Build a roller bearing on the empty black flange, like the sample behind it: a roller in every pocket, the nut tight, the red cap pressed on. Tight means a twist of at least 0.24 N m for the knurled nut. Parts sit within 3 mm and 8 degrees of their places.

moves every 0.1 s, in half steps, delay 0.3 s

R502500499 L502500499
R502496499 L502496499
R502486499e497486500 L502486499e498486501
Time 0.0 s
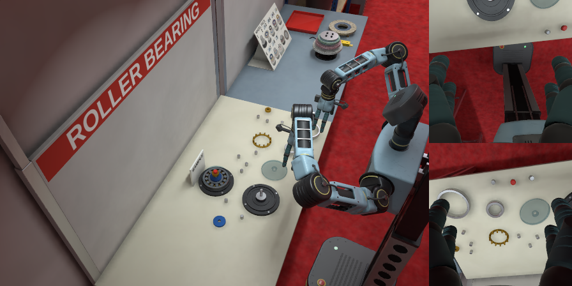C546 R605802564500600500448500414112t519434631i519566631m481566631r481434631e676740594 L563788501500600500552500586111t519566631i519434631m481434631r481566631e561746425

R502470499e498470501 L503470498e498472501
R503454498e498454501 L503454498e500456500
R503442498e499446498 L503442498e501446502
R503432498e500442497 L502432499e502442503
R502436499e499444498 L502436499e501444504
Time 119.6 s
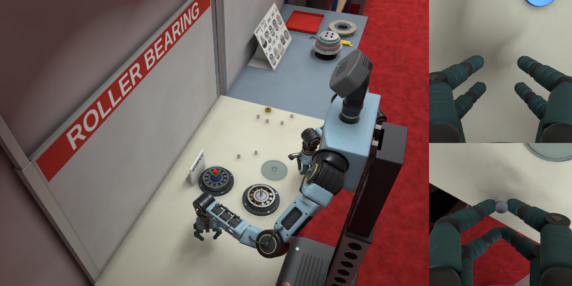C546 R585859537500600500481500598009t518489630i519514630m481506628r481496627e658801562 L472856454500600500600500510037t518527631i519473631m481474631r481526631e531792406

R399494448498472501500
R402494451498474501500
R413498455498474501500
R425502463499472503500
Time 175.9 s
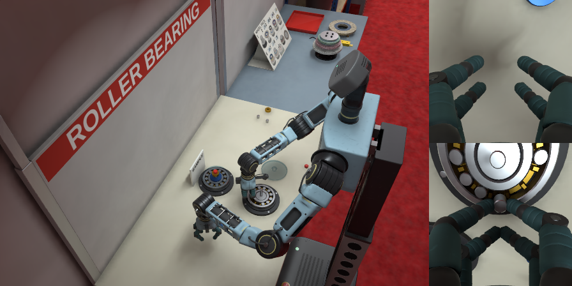C546 R517860507500600500511500401010t519487630i519513631m481505628r481494628e579801552 L472856454500600500600500510037t518527631i519473631m481474631r481526631e531792406

hold
hold
hold
R503500501
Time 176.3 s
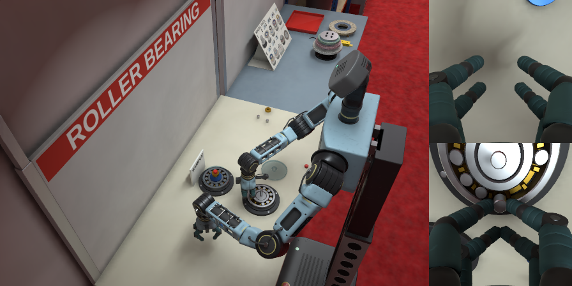C546 R517860507500600500511500401010t519487631i519513631m481505628r481494628e579801552 L472856454500600500600500510037t518527631i519473631m481474631r481526631e531792406

R502504499
R502508499
R503512501
R503514501
R503512501
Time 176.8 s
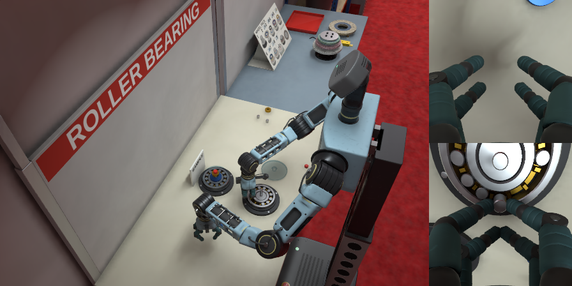C546 R517861507500600500511500401010t519487631i519513631m481505628r481494628e579801552 L472856454500600500600500510037t518527631i519473631m481474631r481526631e531792406

hold
hold
hold
Rt500510496i500482491m500490495r500510495
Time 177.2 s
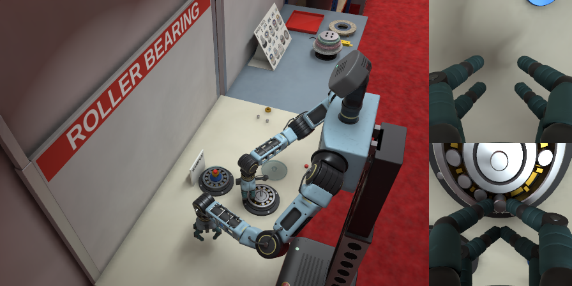C546 R517863507500600500511500401010t519487631i519513631m481505628r481494628e579801552 L472856454500600500600500510037t518527631i519473631m481474631r481526631e531792406

Rt500504499i500494498m500496499r500504499
R503496501t500499500i500501500m500501500r500499500
R503494501t500497500i500503500m500503500r500497500
R503488501t500495500i500505500m500505500r500495500
R503480501t500483500i500517500m500519502r500481502
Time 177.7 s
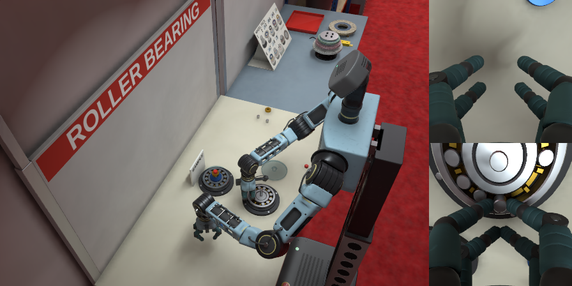C546 R517863507500600500511500401011t519486631i519514631m481506629r481494629e579801552 L472856454500600500600500510037t518527631i519473631m481474631r481526631e531792406

R503466501t500486500i500515500m500520502r500481502
R503454503i500511500m500517502r500484502
R510442513502498499500r500491501
R520438531502494499500m500505500
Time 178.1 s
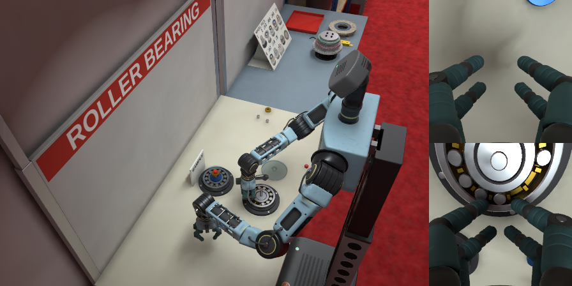C546 R517862507500600500511500401024t519479631i519520631m481512629r481487629e579801552 L472856454500600500600500510037t518527631i519473631m481474631r481526631e531792406

R535452561501492497500r500497500
R551472591499492498500
R561492611499492498500m500501500
R567504619500492500500
